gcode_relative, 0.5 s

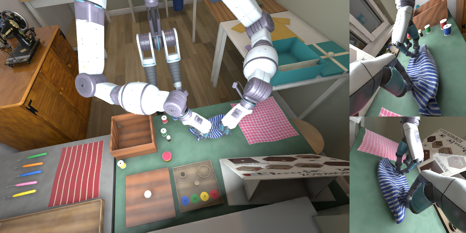R 584 115 19, 1 0 -100, 60 80 0, 0, tips 21 49 151, 25 67 153, 9 56 78. L 588 252 19, 0 1 -100, -55 83 0, 0, tips 23 -49 152, 27 -67 153, 9 -56 79. Base. Camera 939 -33 745, -56 5 -83, 18 98 -7

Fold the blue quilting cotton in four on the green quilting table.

T1 G91 G1 X-17.1 Y-0.2 Z53.9
T2 G91 G1 X-18.8 Y0.1 Z54.2
T2 M100 (thumb) 0.1 -1.3 -0.5
T2 M100 (index) 0.1 0.9 -0.4
